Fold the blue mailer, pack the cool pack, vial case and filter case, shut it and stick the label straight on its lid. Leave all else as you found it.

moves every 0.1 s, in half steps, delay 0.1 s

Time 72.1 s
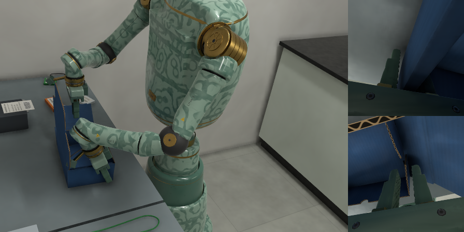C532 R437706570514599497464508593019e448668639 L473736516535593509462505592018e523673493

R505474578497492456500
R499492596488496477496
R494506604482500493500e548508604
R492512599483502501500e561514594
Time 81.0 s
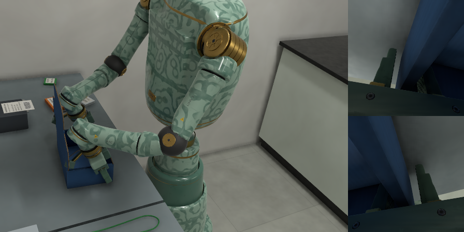C532 R450731568533593514463499593030e464678625 L472731515535593514462500593029e523671490

R493406499490502528500e445470556 L497412497491504530500
R488402514488506533507e438462565 L501410497491510534500
R477430549491518525500e460468580 L508430492497526534500
R465466582497528514506e486478595 L518456486503542529503
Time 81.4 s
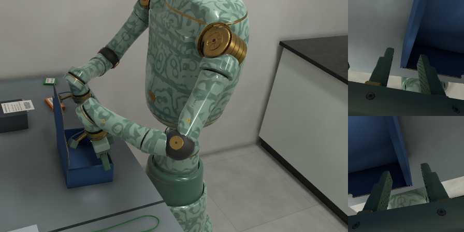C532 R448714569515599506466500594045e454672639 L471715514515599507468499595036e530668480

R456488603500534506500e503482601 L525476483508552525500
R454498608500536504507e512482601 L529486481509556522500
R452502607502536504500e517480597 L529492481509558520500
R452502607502536506506e520474589 L528494484507556521500
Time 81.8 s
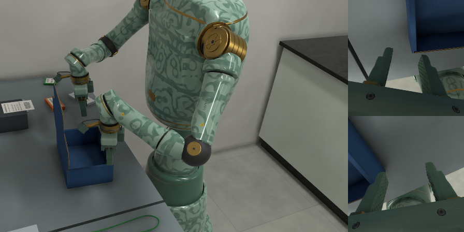C532 R438712590510599502490499599058e455668659 L477710511500600509506491599039e543669477

R453502606502536506500e525470585 L528494484509556520500
R453502606502536506506e527468580 L530494483509556520503
R453502606502536506500e526466573 L530494483509558520500
R452500607502536506506e526464567 L530492483509558522500
